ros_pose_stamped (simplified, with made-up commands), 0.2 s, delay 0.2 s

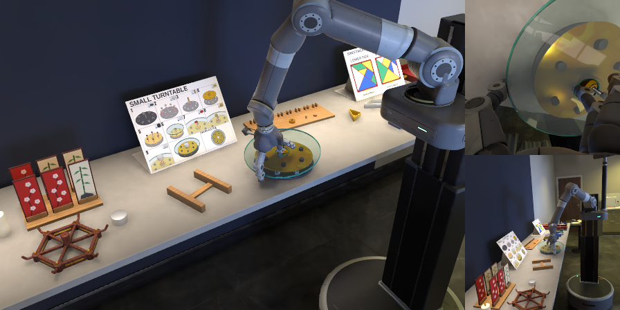R 369 -381 55, -19 -9 -98, -87 -45 21, 116, tips 0 -74 175, 30 121 160, 0 66 178, -30 120 161. Base. Camera 1101 822 972, -36 -77 -53, -89 45 -4
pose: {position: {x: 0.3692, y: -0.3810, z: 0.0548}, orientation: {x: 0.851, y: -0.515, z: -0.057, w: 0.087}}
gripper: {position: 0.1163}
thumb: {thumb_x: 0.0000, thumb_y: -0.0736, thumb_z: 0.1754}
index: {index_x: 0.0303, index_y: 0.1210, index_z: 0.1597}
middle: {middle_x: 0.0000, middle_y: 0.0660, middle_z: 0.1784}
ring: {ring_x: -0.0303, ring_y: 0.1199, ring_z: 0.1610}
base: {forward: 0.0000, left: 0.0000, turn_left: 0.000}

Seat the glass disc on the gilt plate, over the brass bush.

pose: {position: {x: 0.3721, y: -0.3785, z: 0.0534}, orientation: {x: 0.853, y: -0.513, z: -0.052, w: 0.085}}
gripper: {position: 0.1172}
thumb: {thumb_x: 0.0000, thumb_y: -0.0755, thumb_z: 0.1754}
index: {index_x: 0.0303, index_y: 0.1207, index_z: 0.1599}
middle: {middle_x: 0.0000, middle_y: 0.0675, middle_z: 0.1783}
ring: {ring_x: -0.0303, ring_y: 0.1215, ring_z: 0.1596}
